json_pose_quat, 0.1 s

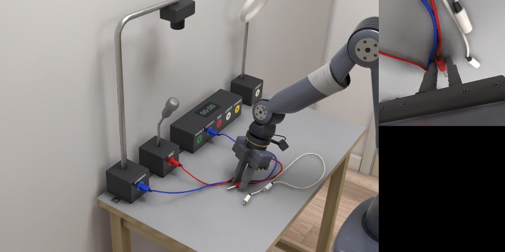R 463 129 16, 13 32 -94, -92 38 0, 21. Base. Camera -121 1221 996, 48 -69 -54, -81 -58 2
{"arm": {"position": [0.463, 0.129, 0.016], "rotation": [0.146, -0.546, 0.819, 0.098], "gripper": 0.021}, "base": [0.000, 0.000, 0.000]}

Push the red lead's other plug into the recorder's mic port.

{"arm": {"position": [0.461, 0.125, 0.016], "rotation": [0.147, -0.546, 0.819, 0.098]}}
